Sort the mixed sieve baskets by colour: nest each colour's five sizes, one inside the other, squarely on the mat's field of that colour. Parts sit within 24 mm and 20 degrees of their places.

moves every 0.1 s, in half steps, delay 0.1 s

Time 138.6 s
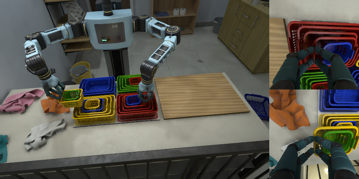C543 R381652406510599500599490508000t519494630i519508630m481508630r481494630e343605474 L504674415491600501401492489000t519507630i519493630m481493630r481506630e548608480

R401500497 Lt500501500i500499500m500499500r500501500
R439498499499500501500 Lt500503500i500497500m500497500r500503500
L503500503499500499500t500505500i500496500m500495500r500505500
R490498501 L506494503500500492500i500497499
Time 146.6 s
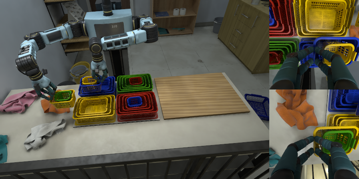C543 R377653405509600499599491508000t519494630i519507630m481507630r481494630e341605476 L438653444493600498401493492000t519507629i519493630m481493630r481507630e515596468

R649498516 L497514599
R652500516 L499512564
R648504515501500499500
R628510514 L501504516501500501500
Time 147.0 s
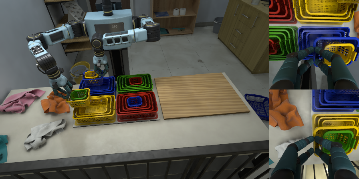C543 R397653407509600499599492508000t519494630i519507630m481507630r481494630e347605471 L437654456493600499401493492000t519507629i519493630m481493630r481507630e516596469

R599512512
R562510511
hold
R513502505
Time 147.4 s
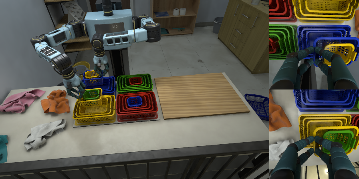C543 R412655408509600500599492508000t519494630i519507630m481507630r481494630e355606465 L437655457493600499401493492000t519507629i519493630m481493630r481507630e516596469

hold
hold
hold
hold
R501522501499500501500e503504497 L501522501501500499500
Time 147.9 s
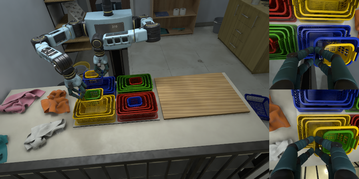C543 R413655408509600500599491508000t519494630i519507630m481507630r481494630e356606465 L437655457493600499401493492000t519507629i519493630m481493630r481507630e517596469

R501548499e504514496 L501550501
R501576499e506520497 L500576500t500481490r500468477
R500588500500500503500e506530495 L501590501500500497500
R501584501 L501586501
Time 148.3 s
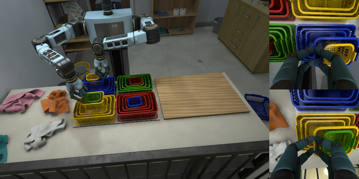C543 R413663408508600499599492508000t519494630i519507630m481507630r481494630e356607465 L437662457494600500401494492000t519507630i519493630m481493630r481507630e516598468

R501572504498500504500 L503574503
R501556504 L501556504
R501542504498500504500t500513494i500474483m500474483r500523486 L501542504t500485493i500524485m500525485r500475484
R503526503t500504498i500490495m500490495r500508496 L500526503t500495498i500509496m500509496r500491496
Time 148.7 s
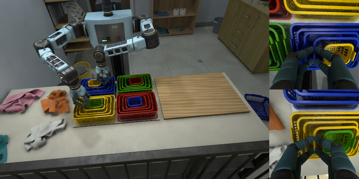C543 R413674408506600499599494508000t519494630i519507630m481507630r481494630e357612464 L437674457495600500400495492000t519507630i519493630m481493630r481507631e514604467

Rt500499500i500501500m500501500r500499500 Lt500501500i500499500m500499500r500501500
R501504501t500497500i500503500m500503500r500497500 Lt500503500i500497500m500497500r500503500
Rt500496500i500505500m500504500r500496500 Lt500504500i500496500m500496500r500504500
hold
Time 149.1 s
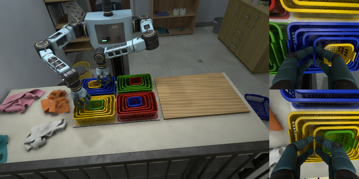C543 R413677408505600499600495508003t519491630i519510630m481510630r481491631e358613464 L437677457495600500400495492003t519510630i519491631m481490631r481509631e514606467

Lt500501500i500497500m500497500r500503500
Ri500501500 Lt500501500i500497500r500503500
Lt500502500m500498500
Rr500499500 L503500503r500502500
R501498501499500501500t500499500r500498500 L503498503
R500492503498500507500m500501500 L504494502500500492500
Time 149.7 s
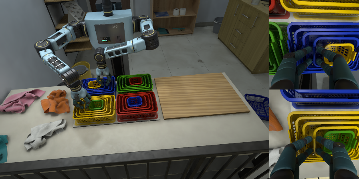C543 R413677408505600499600495508008t519488630i519513630m481512630r481488631e358613464 L437677457495600500400495492010t519513630i519487631m481487631r481513631e514606467

R497486503498500516500t500498500i500501500r500498500 L507486502502498484500
R491482503498500527500i500502501m500502501 L511484503502500473500i500499500
R487482501498500532500 L514484503502500470500m500499500
R483488499498500527500t500499501 L515490505501500475500
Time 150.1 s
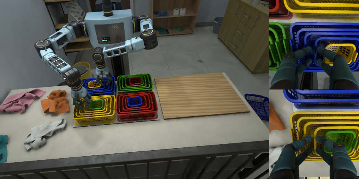C543 R412675408499600498600501508010t519486630i519513630m481513630r481486631e359612463 L438675457501600501400501492011t519514630i519486631m481486631r481514631e511605467

R482488501498500516500 L517490503500500486500
R484472501500500500500 L517472503499500501500e516480502
R490454501499500487500t500501500i500499500m500499500 L511456503498500513500t500498501i500503500m500503500r500497500
R504456499495500483500t500505498i500493498m500493498r500506498 L499456499492500515500t500494498i500510496m500511496r500489496
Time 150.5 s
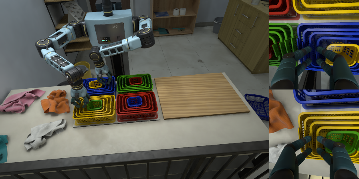C543 R409673408489599497599511508013t519485631i519514631m481514631r481486631e361610462 L440673457511599501401511492012t519514630i519486631m481485631r481514631e508602467

R520470495488500484500t500503500i500497500m500497500r500503500 L483472494485498514500t500498500i500503500m500503500r500498500
R536486491481500485500t500505498i500493497m500493497r500506498 L468486489476498512500t500495498i500508497m500508497r500491497
R546494487475500485500t500499501i500501501m500501501r500498501 L457494486470498512500t500503502i500496502m500497502r500503502
R544498489475500485500t500499501r500499501 L459496489470498509500t500497499i500505498m500505498r500494498
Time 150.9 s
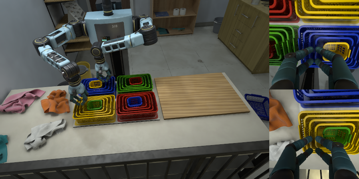C543 R411668407497600493600503508005t519489631i519510630m481510630r481490630e358608464 L438668456503600495400503491003t519510630i519491629m481491629r481508630e511599467

R536496491479500487500 L466498490476498509500t500502501i500496502m500496502r500504502
R524496497 L479498495484498507500
R513498499 Lt500502501
hold
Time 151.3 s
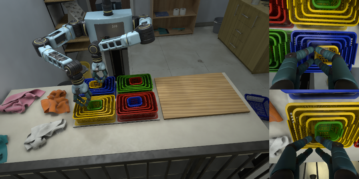C543 R417667404504598481600497508007t519488632i519511631m481511631r481488631e357609464 L432668454499598481401497490004t519511630i519490630m481490631r481510631e507597468

hold
Lr500501500
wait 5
R501500501
hold
hold
hold
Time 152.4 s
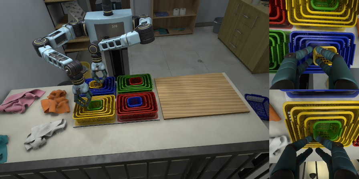C543 R417668404505598481600496508007t519488632i519511631m481511631r481488631e357610465 L432668454498598480401496490006t519511631i519489631m481489631r481511631e507597468

R501514501 L503516503499500499500
R501528499 L503530503499498499500
R501534499499500501500 L503536503
R501530499 L501532501
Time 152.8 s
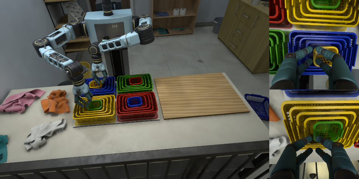C543 R417670404505598481600497508007t519488632i519511631m481511631r481488631e357610464 L432670454499598480401497489006t519511631i519489631m481489631r481511631e507598467

R504526502 L501526501
R506522503 L503520503
L503514503
hold
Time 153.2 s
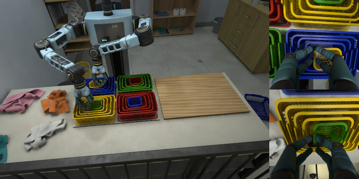C543 R418675404504598480600497508007t519488632i519511631m481511631r481488631e357612464 L432675454499598480401497489006t519511631i519489631m481489631r481511631e506600467

hold
hold
Rt500506500i500495500m500495500r500505500 Lt500496500i500504500m500505500r500495500
hold
Rt500506500i500495500m500494500 Lt500496500i500504500m500505500r500495500
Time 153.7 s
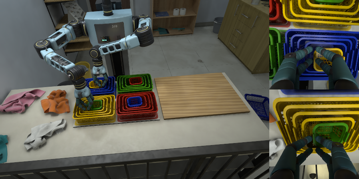C543 R418675404504598480600497508005t519489632i519511631m481511631r481489631e358613464 L432675454499598480401497489005t519511631i519489631m481489631r481511631e506601467

Rt500502499i500498499m500497499r500503500 Lt500496500i500505500m500500499r500500499
Rt500507497i500491496m500493497r500506497 Lt500499499i500502499m500505498r500495498
Rt500511494i500484492m500486493r500513493 Lt500495497i500508496m500511495r500489495
R503498503499500499500t500514493i500479489m500482490r500518490 L501498501
R500490503500500494500 L501492501500500506500t500499500i500503499m500506498r500494498
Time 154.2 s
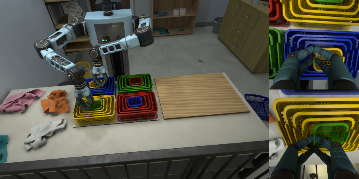C543 R418675404505598480600497508000t519493632i519509631m481506631r481494630e358613464 L432675454499598480401497489000t519507630i519494631m481492631r481508631e506601467

R500482503500500489500 L503482503498500513500t500499500i500502499
R497470503502500482500 L504470502498500518500
R497458503502500479500e471488516 L506458503496500523500
R499440501502500476500 L506440503496500523500
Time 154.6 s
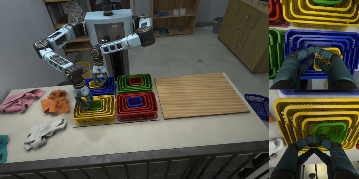C543 R418673404509598480599492508000t519494631i519508631m481505630r481494630e356613465 L432673454495598479401492489000t519507631i519494630m481492631r481509632e509600467

R499424501502500479500 L504426504497500520500e548472510
R500408503 L503410503498500516500
R497402503500500492500 L503404503500500508500
R474418502 L503426503
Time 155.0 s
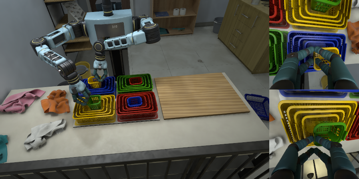C543 R418663404520596481598481508000t519494631i519508631m481505630r481494630e352609467 L432663454484596477402481489000t519507631i519493630m481492631r481509632e516596469

R448440500 L503454497
R414466496 L502472473
R390480494 L503478442500502500500
R373492493 L507484405
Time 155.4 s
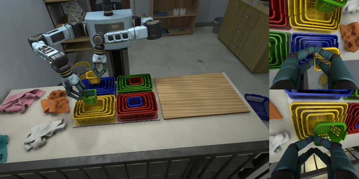C543 R411652403522596481598479508000t519494631i519508631m481505630r481494630e348606470 L432654453482596477403479489000t519507631i519493630m481492631r481509632e518593470

R369496494 L511490377
R386498495e460498540 L513494359500502500500
R410498497 L513496350
R445498500 L515500346497504500500
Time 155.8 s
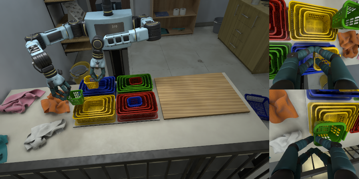C543 R392651402522596481597479508000t519494631i519508631m481505630r481494630e340607477 L433652436482596478403480490000t519507631i519493630m481492631r481509632e517595469

L515502352
L514506375
R499498501 L512508404
L508508441
